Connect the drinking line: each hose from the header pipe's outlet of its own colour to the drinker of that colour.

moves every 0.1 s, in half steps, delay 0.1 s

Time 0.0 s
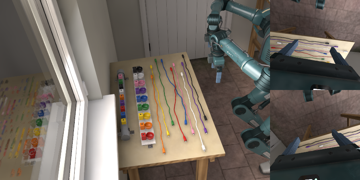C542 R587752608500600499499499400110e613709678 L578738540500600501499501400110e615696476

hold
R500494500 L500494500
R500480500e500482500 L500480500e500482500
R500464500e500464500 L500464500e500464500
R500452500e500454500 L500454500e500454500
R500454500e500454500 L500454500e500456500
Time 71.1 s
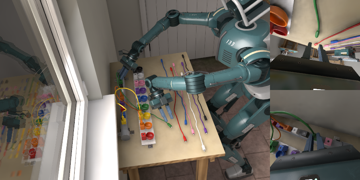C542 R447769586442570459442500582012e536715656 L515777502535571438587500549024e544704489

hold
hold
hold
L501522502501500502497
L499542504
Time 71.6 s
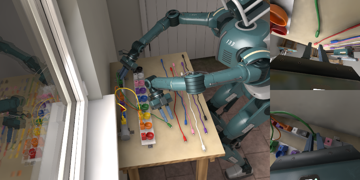C542 R447769586442570459442500582012e536715656 L515779502535571438587500549021e544705490

L501548504
L499540502
L500528500
L500518500
hold
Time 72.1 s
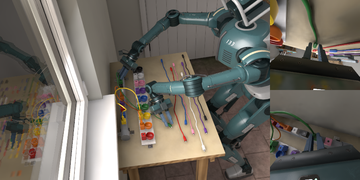C542 R447769586442570459442500582012e536715656 L515788502535570438587500549021e543712492

hold
L500502500500500500479
hold
hold
hold
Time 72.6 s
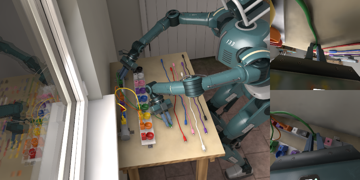C542 R447769586442570459442500582012e536715656 L515788502536570438587499549012e543712492

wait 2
L499494498504500505500
L498486501509498510500
L497470503515494516500e514458462
L497456505519490521500
L497448505524490524500
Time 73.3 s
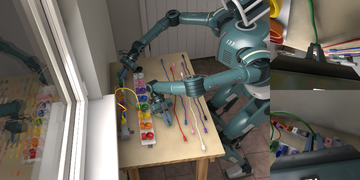C542 R447769586442570459442500582012e536715656 L514784503530578445585503552012e546704485

L497450505525490526500
L494452508525490526500
L491458513525490526500
L486468517525490526500
L483478520525490526500
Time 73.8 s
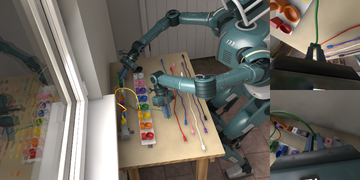C542 R447769586442570459442500582012e536715656 L513771505513593467578511561012e555696470

L480482523525490526500
L480484525525490526500
L480484525525490526500
L480484525525490526500
L479482525527490527500
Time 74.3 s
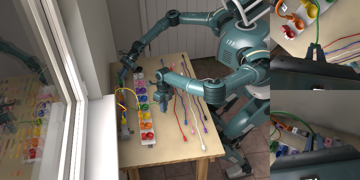C542 R447769586442570459442500582012e536715656 L507767511491599489569514571012e561695462

L478482524525490526500
L480482523525490526500
L480482525525490526500
L479484525525492526500
L479486525525490528500e521508479
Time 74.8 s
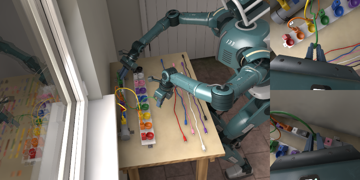C542 R447769586442570459442500582012e536715656 L501762518467594509558513580012e567698455

L477490526527490527500
L477492526525490526500
L477494526525490526500
L477496526525490526500
L470504526522492525500
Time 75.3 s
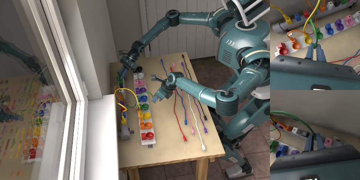C542 R447769586442570459442500582012e536715656 L495760524443578525547507588012e570703452

L466516525519492521500
L460532525518494518500
L457542524512496513500
L465538517507498508500
L479524513504498505500e487518512
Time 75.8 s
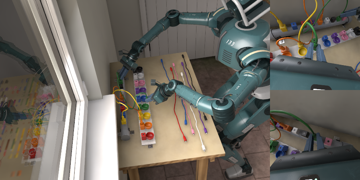C542 R447769586442570459442500582012e536715656 L484767531430564532542501591012e566715455

L489512505503498503500
hold
hold
hold
L500500500
L496502501
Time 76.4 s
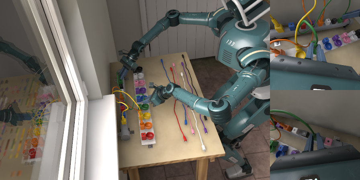C542 R447769586442570459442500582012e536715656 L482770532428562532541500591012e565716456

L480508508
L463514516
L465516517499500502500
L478514511
L489512504
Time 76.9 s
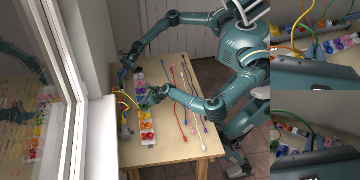C542 R447769586442570459442500582012e536715656 L476773535428562532541501591012e560718461

L496512501
L500520500
L500524500
L501518498
hold
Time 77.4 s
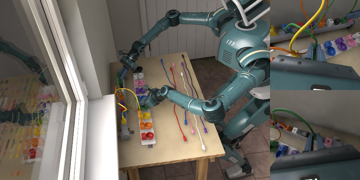C542 R447769586442570459442500582012e536715656 L475776535427561532541501591012e560721462

hold
L499530498e494506508
L499546498
L499556498499500496500
L501562498
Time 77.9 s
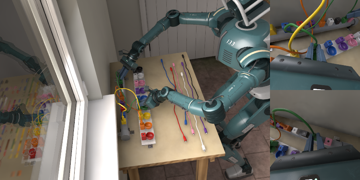C542 R447769586441570459442500582012e536715656 L475778535426559533541502591012e560723462

L501564498
L501560498
L503538497
L503514497
L503500497
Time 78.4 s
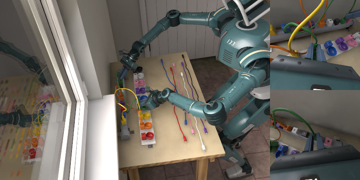C542 R447769586441570459442500582012e536715656 L475778535426558533542501591012e561723462

L504492499e494476502
L504490499e496480501
hold
hold
hold
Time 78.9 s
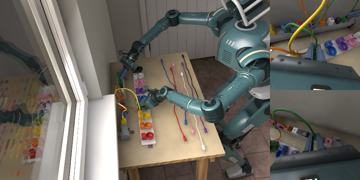C542 R447769586442570458442501582012e536715657 L474778535428562532541501591012e559720462

L502498499
hold
hold
hold
L500500500
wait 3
R502498501500500500512 L500500500500500500512
hold
